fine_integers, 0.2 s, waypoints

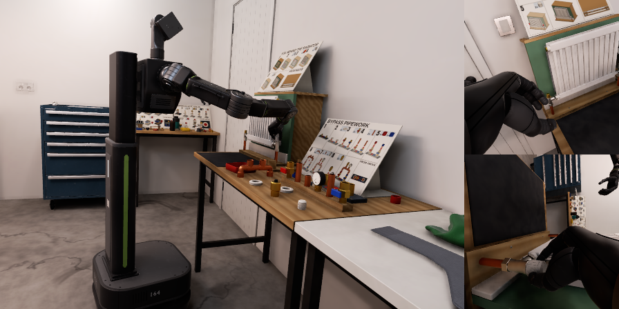R 588 -289 927, 54 20 -82, -32 95 2, 10, tips 13 23 104, 13 54 106, 6 37 60, -8 34 53, -18 33 49. L 448 230 1083, 10 -53 -84, -95 20 -24, 24, tips 13 -21 105, 18 -57 105, 3 -57 105, -11 -57 102, -23 -59 91. Base. Camera -428 -1483 1078, 53 83 -16, 85 -52 7
58775,-28898,92672,-4029,25042,1493,991,1272,2262,10442,1272,5374,10552,551,3654,6011,-845,3354,5346,-1775,3255,4878,44764,22956,108340,16821,-22285,7344,2395,1315,-2064,10504,1787,-5709,10499,335,-5729,10525,-1058,-5749,10214,-2310,-5930,9144,0,0,0

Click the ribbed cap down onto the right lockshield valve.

58878,-28896,92802,-4027,25035,1483,0,1361,3560,10147,1465,4088,10160,551,3652,5723,-848,3355,5237,-1679,3305,4685,44767,22941,108335,16820,-22284,7345,2438,1308,-2077,10503,1730,-5709,10497,334,-5725,10528,-1059,-5725,10211,-2270,-5933,9126,8,-10,-3
